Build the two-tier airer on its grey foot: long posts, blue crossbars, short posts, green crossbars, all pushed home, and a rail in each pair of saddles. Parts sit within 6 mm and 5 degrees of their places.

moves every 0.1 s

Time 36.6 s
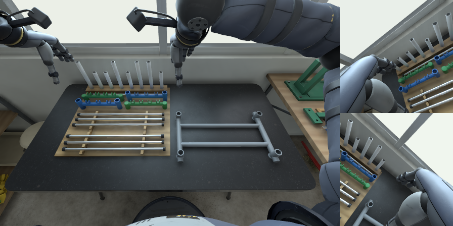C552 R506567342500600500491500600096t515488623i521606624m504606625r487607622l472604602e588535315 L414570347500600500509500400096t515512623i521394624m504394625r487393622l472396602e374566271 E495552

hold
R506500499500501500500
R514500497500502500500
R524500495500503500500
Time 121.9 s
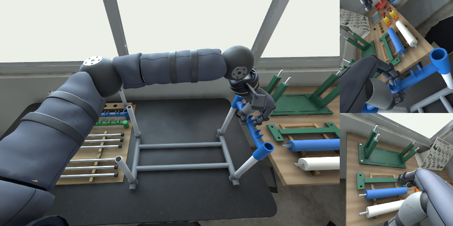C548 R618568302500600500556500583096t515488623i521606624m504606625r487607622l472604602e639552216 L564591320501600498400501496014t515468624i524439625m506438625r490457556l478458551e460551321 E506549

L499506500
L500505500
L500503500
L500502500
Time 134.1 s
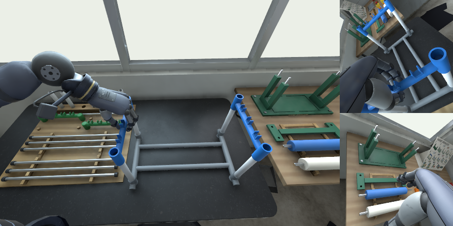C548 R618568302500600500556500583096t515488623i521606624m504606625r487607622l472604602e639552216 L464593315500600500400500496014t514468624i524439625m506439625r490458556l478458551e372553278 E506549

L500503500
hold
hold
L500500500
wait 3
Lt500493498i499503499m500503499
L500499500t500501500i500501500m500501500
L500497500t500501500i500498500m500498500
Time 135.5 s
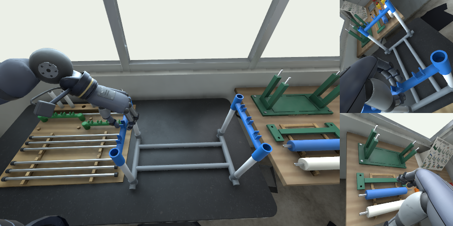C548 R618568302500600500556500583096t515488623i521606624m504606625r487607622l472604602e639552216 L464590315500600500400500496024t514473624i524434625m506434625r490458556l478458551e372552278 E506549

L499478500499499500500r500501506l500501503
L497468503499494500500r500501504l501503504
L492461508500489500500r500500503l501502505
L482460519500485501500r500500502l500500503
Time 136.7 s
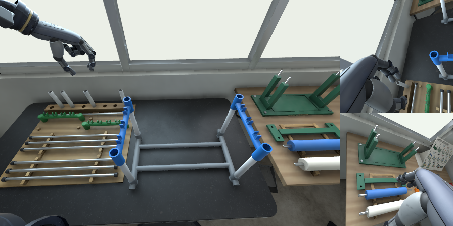C548 R618568302500600500556500583096t515488623i521606624m504606625r487607622l472604602e639552216 L428562352499600498426498433038t515480624i524427625m506427625r490460566l478461559e372546276 E506549

L450508537500479502500
L449512534500480502500e500499499
L448516531501480501500
L446519527501479501500
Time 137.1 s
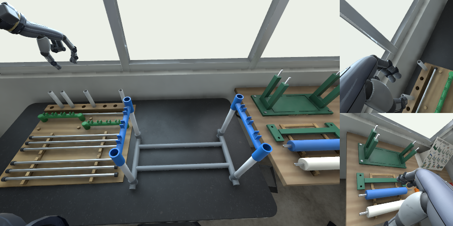C548 R618568302500600500556500583096t515488623i521606624m504606625r487607622l472604602e639552216 L406566366499600498450497413038t515480624i524427625m506427625r490460566l478461560e372546277 E506549

L446523524500479502500
L446525522500480502500
L447528520500480501500
L447530518500479501500
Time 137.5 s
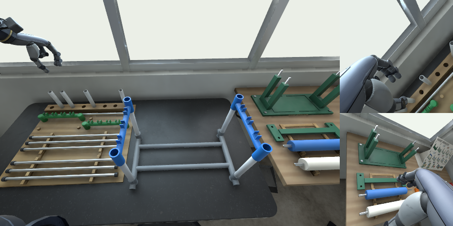C548 R618568302500600500556500583096t515488623i521606624m504606625r487607622l472604602e639552216 L382577376499600496479496402038t515480624i524427625m506427625r490460566l478461560e372548278 E506549

L448532516500479502500
L452534516500480502500e506504510
L456536515500481501500e507505513
Re500500500 L463536512500483501500e508507514
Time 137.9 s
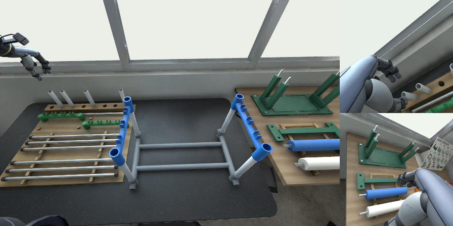C548 R618568302500600500556500583096t515488623i521606624m504606625r487607622l472604602e639552216 L361591382500600495510495401038t515480624i524427625m506427625r490460566l478461560e375551283 E506549

L472537509500485501500
L482534506500488501500
L491529504500491501500
L497523502
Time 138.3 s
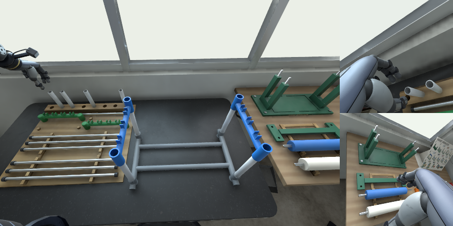C548 R618568302500600500556500583096t515488623i521606624m504606625r487607622l472604602e639552216 L352605385500600494529494404038t515480624i524427625m506427625r490460566l478461560e378554287 E506549

L499516500
L500508500
L501503500
L501500500
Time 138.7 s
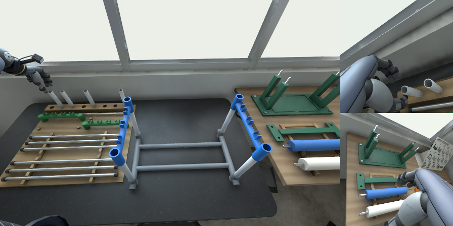C548 R618568302500600500556500583096t515488623i521606624m504606625r487607622l472604602e639552216 L351610385500600494530495405038t515480624i524427625m506427625r490460566l478461560e378556287 E506549

hold
L500501500t500496500i500503500m500504500
L500508500500499501500t500495500i500504500m500505500
L500516499
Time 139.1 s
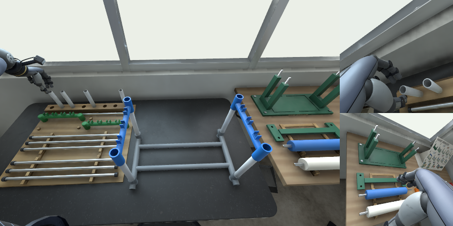C548 R618568302500600500556500583096t515488623i521606624m504606625r487607622l472604602e639552216 L352612385499600494530495405031t515476624i524430625m506431625r490460566l478461560e378557287 E506549

L500525499i500501500m500501500
L500532500t500493499i500503500m500503499r500500499l501500499
L500535500t500499500i500501500m500501500r500500501l501500500
L500535500t500494499i500503500m500504499r500500499l500500499
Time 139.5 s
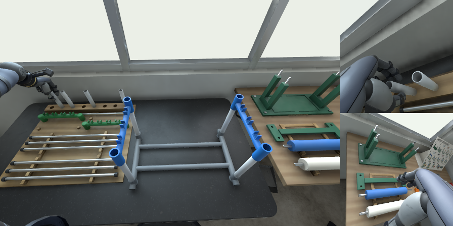C548 R618568302500600500556500583096t515488623i521606624m504606625r487607622l472604602e639552216 L352626385499600494530495405025t515472624i524432625m506433625r490460566l479461559e379562288 E506549

L500531500t500503501i500500501m500499501r500500501l500500501
L500525500i500499500
L500517500i500499500
L500511500
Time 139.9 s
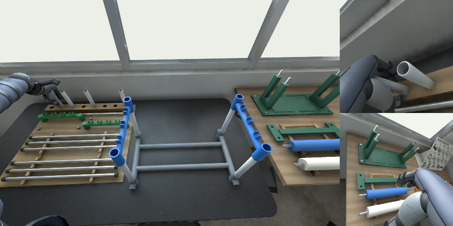C548 R618568302500600500556500583096t515488623i521606624m504606625r487607622l472604602e639552216 L352636385499600494530495405027t515474625i524432625m506432626r490460566l479461560e382567290 E506549

L500506500
hold
hold
Lt500494500i500504500m500505500
Lt500493500i500505500
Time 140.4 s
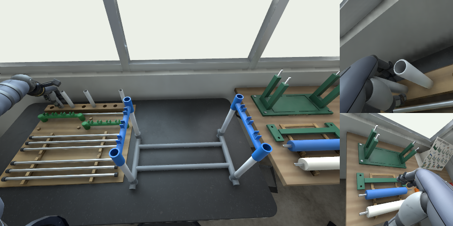C548 R618568302500600500556500583096t515488623i521606624m504606625r487607622l472604602e639552216 L352637385499600494530495405026t515474625i524432625m506433626r490460566l479461560e382568291 E506549

Li500505500m500506500
Lt500495500i500505500m500506500
Lt500500499i500505500
Lt500495499i500501500m500501499r500500499l500500499
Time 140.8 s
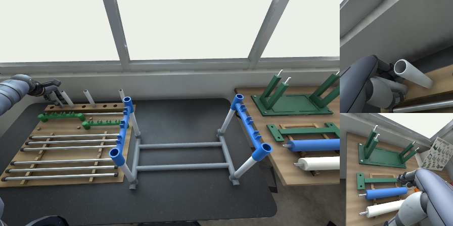C548 R618568302500600500556500583096t515488623i521606624m504606625r487607622l472604602e639552216 L352637385499600494530495405015t515470625i524440625m506440626r490460566l479461560e382568291 E506549

Lt500490497i499501499m500502498r500500497l500500497
Lt501487497i499501499m500503498l501500497
L500498500t501489497r500500497
L500491500t501489497i500503499m500505498r500500497l501499497e497492499
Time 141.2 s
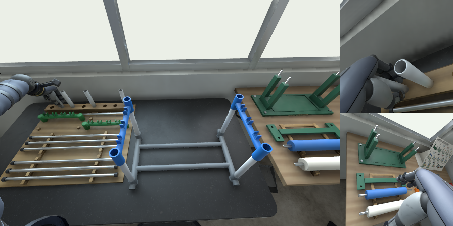C548 R618568302500600500556500583096t515488623i521606624m504606625r487607622l472604602e639552216 L352636385499600494530495405013t516467625i523439625m506439625r490460563l479461557e382568291 E506549

L500482501r500500497
L500471500t500489497r500500497
L501461500500501500500r500500497l500500498
L503451500500504500500
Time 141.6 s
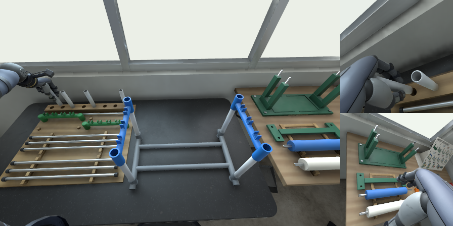C548 R618568302500600500556500583096t515488623i521606624m504606625r487607622l472604602e639552216 L352622385499600494529495404013t516467625i524440625m506439625r490460559l479460554e379562289 E506549

L506445500500508500500r500499497l500500498
L511442499500509500500
Re500501500 L519442499500509499500e496479495
L527446499500509499500r499499499l500499499e497481496
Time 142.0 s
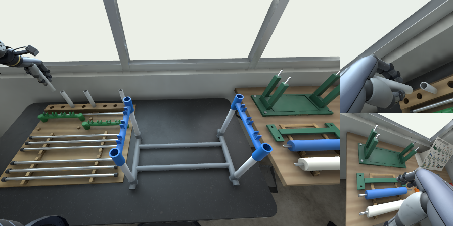C548 R618568302500600500556500583096t515488623i521606624m504606625r487607622l472604602e639552216 L357600385499600495518495402012t516467625i524440625m506439625r491459557l479460552e377553285 E506549

L534450499500509500500e499483498
Re500500500 L541456499499509500500
L546462498499509500500t500490497r500498499l500499499
L552468498500509500500
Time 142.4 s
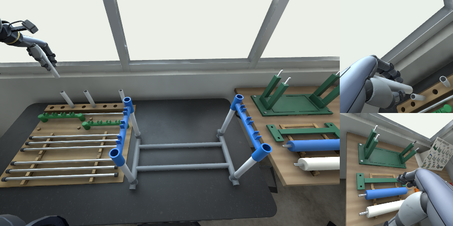C548 R618568302500600500556500583096t515488623i521606624m504606625r487607622l472604602e639552216 L377579384497600495502495400012t516467625i524440625m506439625r490458556l478458551e376546285 E506549

L554475498500509500500
L557480499500509499500
L559484499500509499500
L560488498500509500500
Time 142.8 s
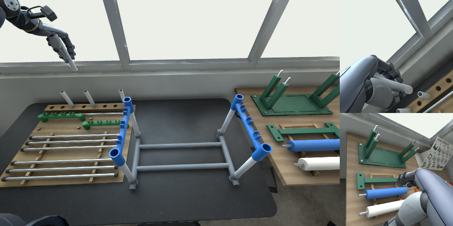C548 R618568302500600500556500583096t515488623i521606624m504606625r487607622l472604602e639552216 L402571384497600496489495401012t516467625i524439625m506439625r490457556l478458551e379544287 E506549

L560490497499509500500
L560491496499509499500
L560491496500509499500e515492516
L560492495500509500500e516490515
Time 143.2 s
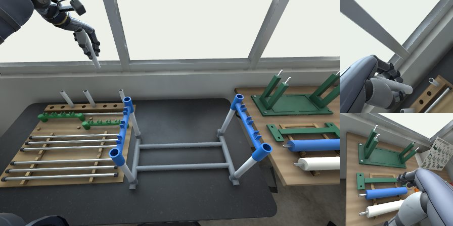C548 R618568302500600500556500583096t515488623i521606624m504606625r487607622l472604602e639552216 L429566382496600496475495403012t516467625i524439625m506439625r490457556l478458551e384541294 E506549

L560492493500509500500e518492517
L560491491500509499500e520492518
L559492491500509499500e522492518
L559492490500509500500e524492518
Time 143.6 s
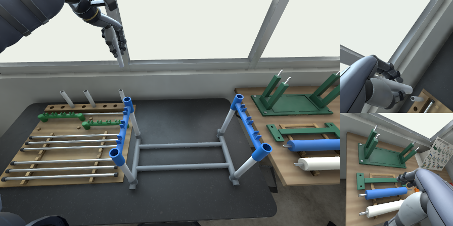C548 R618568302500600500556500583096t515488623i521606624m504606625r487607622l472604602e639552216 L455563379496600496462495408012t516467625i524439625m506439625r490457556l478458551e393537302 E506549

L559492488500509500500e527490518
L559491487500509499500
L558491486500509499500
L558491485500509500500
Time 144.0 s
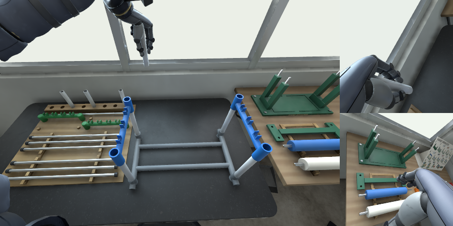C548 R618568302500600500556500583096t515488623i521606624m504606625r487607622l472604602e639552216 L481559373496600497450495414012t516467625i524439625m506439625r490457556l478458551e405534309 E506549

L558491484500509500500e534489514
L558492482500509499500e535488512
L557492481500509499500
L556492480500509500500
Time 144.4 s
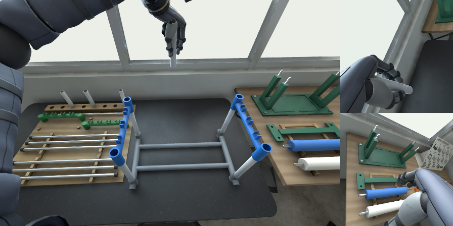C548 R618568302500600500556500583096t515488623i521606624m504606625r487607622l472604602e639552216 L503556366495600497440495420012t516467625i524439625m506439625r490457556l478458551e421529315 E506549

L556491480500509500500
L557492479500509500500e543491505
L557494479500509499500e543491502
L556497478500509499500
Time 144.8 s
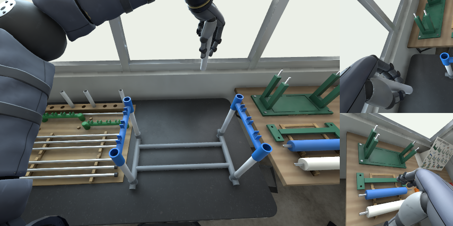C548 R618568302500600500556500583096t515488623i521606624m504606625r487607622l472604602e639552216 L528553357495600497429495429012t516467625i524439625m506439625r490457556l478458551e440525318 E506549

L556499479500509500500
L555503480501508500500
L552509480501508499500e541495493
L543515483500508499500e532494492
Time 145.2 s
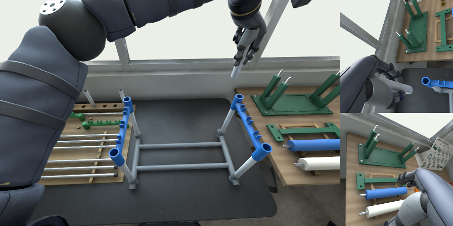C548 R618568302500600500556500583096t515488623i521606624m504606625r487607622l472604602e639552216 L555555347495600499420495441012t516467625i524439625m506439625r490457556l478458551e460524316 E506549

L533520487500506500500
L520524492500505499500
L510525497500504499500
L502521500
